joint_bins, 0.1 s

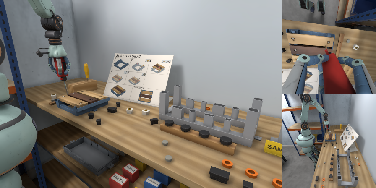R joints -26 9 129 1 34 -42, 325 177 187, 3 7 -100, 39 92 8, 28, tips 0 -8 138, 8 29 142, -24 -11 139. Torso joints 307. Base. Camera -114 -726 354, 74 60 -30, 62 -78 -2

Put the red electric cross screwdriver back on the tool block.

128 127 128 128 129 128 53 128 128 127 128 128 128 128 128 128 128 128 128 128
